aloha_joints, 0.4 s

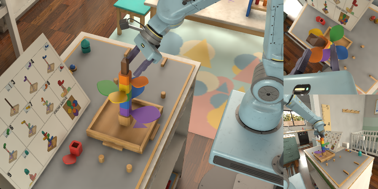R joints -3 2 16 121 -125 -28 -58, 478 207 265, 47 50 -73, 72 -70 -2, 55. Torso joints 466. Base. Camera 116 1039 1036, 25 -66 -71, -93 -37 1
[-0.058, 0.041, 0.277, 2.114, -2.181, -0.496, -1.010, 0.76, 0.466, 0.000, 0.000, 0.000]

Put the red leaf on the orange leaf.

[-0.084, -0.087, 0.310, 2.131, -2.218, -0.253, -0.953, 0.76, 0.466, 0.000, 0.000, 0.000]
